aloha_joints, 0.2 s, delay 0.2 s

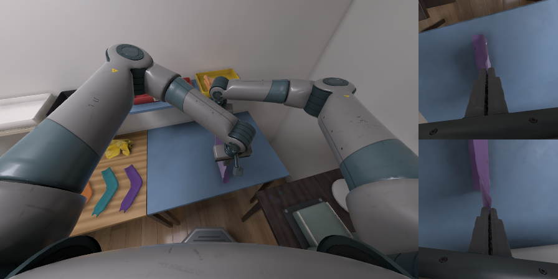R joints 84 20 -96 92 76 -80 -104, 647 -39 250, 13 2 -99, 3 100 2, 2. L joints 95 -1 -111 118 74 -77 -48, 436 -77 252, 22 4 -98, -17 99 1, 2. Torso joints 869. Base. Head 0 52. Camera 133 -2 807, 62 0 -79, 0 -100 0
[1.662, -0.014, -1.942, 2.060, 1.295, -1.349, -0.843, 0.02, 1.461, 0.341, -1.668, 1.611, 1.334, -1.388, -1.809, 0.02, 0.869, 0.000, 0.000, 0.000, -0.001, 0.902]

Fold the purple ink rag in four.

[1.621, 0.066, -2.029, 2.185, 1.157, -1.359, -0.748, 0.00, 1.412, 0.226, -1.682, 1.547, 1.287, -1.369, -1.763, 0.00, 0.869, 0.000, 0.000, 0.000, -0.001, 0.901]
